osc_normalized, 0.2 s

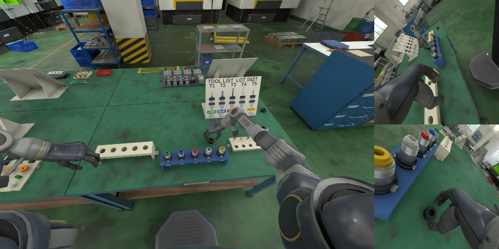R 562 -215 45, -1 0 -100, 10 99 0, 49, tips 15 16 124, 23 79 126, 6 80 125, -10 41 66, -21 39 59. L 341 374 253, 0 0 -100, -25 97 0, 40, tips 15 -19 124, 24 -74 125, 7 -74 125, -10 -40 66, -21 -39 60. Base. Camera 110 -6 741, 64 -6 -77, -9 -100 0

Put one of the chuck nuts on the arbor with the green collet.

[-0.004, 0.002, -0.087, -0.007, -0.003, 0.000, -0.02, 0.000, -0.025, 0.003, 0.000, 0.012, -0.001, 0.000, 0.000, 0.000, 0.000, 0.000, 0.000, 0.000, 0.000, 0.000, 0.000, 0.000, 0.000, 0.000, 0.000, 0.000, 0.16, 0.000, 0.000, 0.000, 0.000, 0.000, 0.000, 0.000, 0.000, 0.000, 0.000, 0.000, 0.000, 0.000, 0.000, 0.000, 0.000, 0.000, 0.000]
